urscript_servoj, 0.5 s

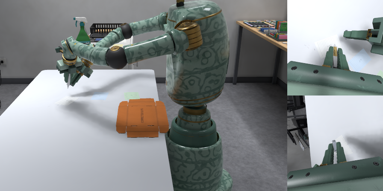R joints 85 24 -94 83 61 -50 141, 657 -38 831, 58 36 -73, -57 -47 -68, 10. L joints 86 17 -75 64 104 -80 11, 655 41 879, 20 -39 -90, -82 -56 6, 12. Torso joints 255. Base. Camera 307 1592 1405, -2 -93 -37, -100 2 0
servoj([1.4879, 0.4234, -1.6352, 1.4485, 1.0628, -0.8687, 2.4614]) # right
rq_move(233) # right
servoj([1.5034, 0.2953, -1.3067, 1.1169, 1.8101, -1.4043, 0.1998]) # left
rq_move(228) # left
set_torso([0.255])
set_base([0.000, 0.000, 0.0000])

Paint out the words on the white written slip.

servoj([1.4052, 0.3485, -1.6214, 1.3793, 0.8559, -0.8897, 2.5893]) # right
rq_move(254) # right
servoj([1.4658, 0.2326, -1.2851, 0.9468, 1.8373, -1.4010, 0.0681]) # left
rq_move(254) # left
